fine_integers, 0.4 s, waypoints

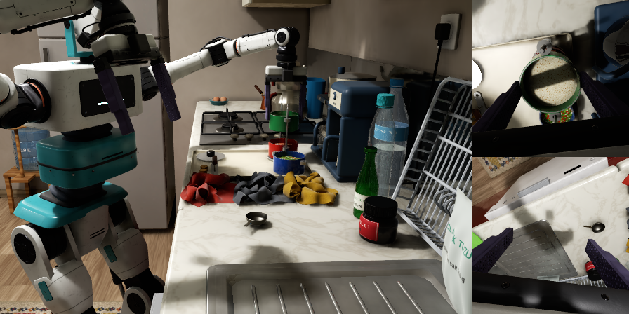R 508 -240 270, 38 0 -93, 0 100 0, 128. L 479 457 156, 0 0 -100, 83 55 0, 101. Base. Camera 1061 -867 446, -48 83 -29, 86 50 0
50801,-24030,26989,-55,27569,-4,12800,47930,45692,15642,-14864,-27641,30,10058,0,0,0

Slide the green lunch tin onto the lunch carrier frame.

50796,-24047,26979,-54,27567,-3,12800,47884,45731,14736,-14856,-27652,28,9060,-10,0,1
